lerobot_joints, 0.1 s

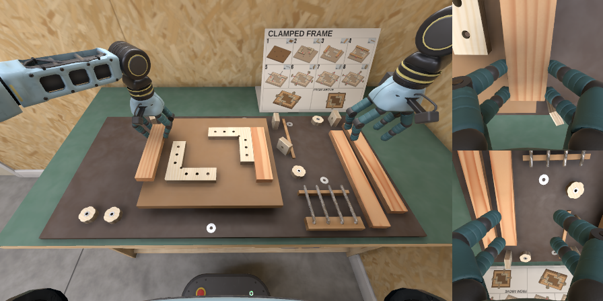R joints 127 69 -116 104 104 -95 -57, 448 -345 197, 0 0 -100, 1 100 0, 57, tips 19 -37 131, 19 36 131, -19 36 131, -19 -36 131. L joints 104 39 -110 83 102 -81 -49, 542 215 101, -1 1 -100, 0 100 1, 39, tips 19 27 130, 19 -27 131, -19 -27 131, -19 27 131. Torso joints 685. Base. Head 0 52. Camera 129 -1 528, 61 0 -79, 0 -100 0
{"right_j1.pos": 126.8, "right_j2.pos": 69.1, "right_j3.pos": -116.5, "right_j4.pos": 104.0, "right_j5.pos": 103.9, "right_j6.pos": -95.1, "right_j7.pos": -57.0, "right_grip.pos": 51, "right_thumb_x.pos": 18.6, "right_thumb_y.pos": -36.9, "right_thumb_z.pos": 131.1, "right_index_x.pos": 18.6, "right_index_y.pos": 36.2, "right_index_z.pos": 130.7, "right_middle_x.pos": -18.6, "right_middle_y.pos": 36.4, "right_middle_z.pos": 130.9, "right_ring_x.pos": -18.6, "right_ring_y.pos": -36.3, "right_ring_z.pos": 131.1, "left_j1.pos": 103.9, "left_j2.pos": 39.4, "left_j3.pos": -110.3, "left_j4.pos": 83.0, "left_j5.pos": 102.1, "left_j6.pos": -80.6, "left_j7.pos": -49.4, "left_grip.pos": 35, "left_thumb_x.pos": 18.6, "left_thumb_y.pos": 27.3, "left_thumb_z.pos": 130.1, "left_index_x.pos": 18.6, "left_index_y.pos": -27.5, "left_index_z.pos": 130.9, "left_middle_x.pos": -18.6, "left_middle_y.pos": -27.4, "left_middle_z.pos": 130.9, "left_ring_x.pos": -18.6, "left_ring_y.pos": 27.4, "left_ring_z.pos": 130.7, "t1.pos": 684.9, "forward.pos": 0.0, "left.pos": 0.0, "turn_left.pos": 0.0, "pan.pos": 0.0, "tilt.pos": 52.0}

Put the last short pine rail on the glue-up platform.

{"right_j1.pos": 126.9, "right_j2.pos": 69.2, "right_j3.pos": -116.5, "right_j4.pos": 104.1, "right_j5.pos": 103.9, "right_j6.pos": -95.2, "right_j7.pos": -57.0, "right_grip.pos": 51, "right_thumb_x.pos": 18.6, "right_thumb_y.pos": -37.2, "right_thumb_z.pos": 130.6, "right_index_x.pos": 18.6, "right_index_y.pos": 36.4, "right_index_z.pos": 130.7, "right_middle_x.pos": -18.6, "right_middle_y.pos": 36.6, "right_middle_z.pos": 130.9, "right_ring_x.pos": -18.6, "right_ring_y.pos": -36.5, "right_ring_z.pos": 131.1, "left_j1.pos": 103.5, "left_j2.pos": 36.0, "left_j3.pos": -109.1, "left_j4.pos": 80.9, "left_j5.pos": 102.4, "left_j6.pos": -80.9, "left_j7.pos": -47.7, "left_grip.pos": 21, "left_thumb_x.pos": 18.6, "left_thumb_y.pos": 8.6, "left_thumb_z.pos": 124.2, "left_index_x.pos": 18.6, "left_index_y.pos": 3.5, "left_index_z.pos": 118.9, "left_middle_x.pos": -18.6, "left_middle_y.pos": 3.6, "left_middle_z.pos": 118.9, "left_ring_x.pos": -18.6, "left_ring_y.pos": -2.7, "left_ring_z.pos": 118.7, "t1.pos": 684.9, "forward.pos": 0.0, "left.pos": 0.0, "turn_left.pos": 0.0, "pan.pos": 0.0, "tilt.pos": 52.0}
